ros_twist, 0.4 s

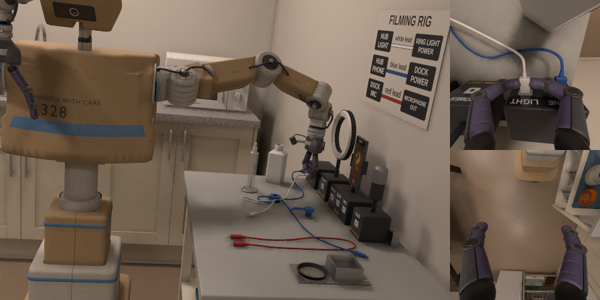R 391 -120 296, 0 0 -100, 0 100 0, 126, tips 0 -74 146, 0 74 147. L -87 746 32, 9 -5 -99, -100 0 -9, 10, tips 0 13 129, 0 -14 129. Base. Camera 1444 198 533, -95 15 -26, 13 99 11

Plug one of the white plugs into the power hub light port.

right_twist: {linear: {x: 0.000, y: 0.002, z: 0.000}, angular: {x: 0.00, y: 0.00, z: 0.00}}
right_gripper: {position: 0.126}
right_thumb: {thumb_x: 0.000, thumb_y: 0.000, thumb_z: 0.000}
right_index: {index_x: 0.000, index_y: 0.000, index_z: 0.000}
left_twist: {linear: {x: -0.002, y: -0.008, z: 0.000}, angular: {x: 0.00, y: 0.00, z: 0.00}}
left_gripper: {position: 0.000}
left_thumb: {thumb_x: 0.000, thumb_y: 0.000, thumb_z: 0.000}
left_index: {index_x: 0.000, index_y: 0.000, index_z: 0.000}
cmd_vel: {linear: {x: 0.000, y: 0.000}, angular: {z: 0.000}}
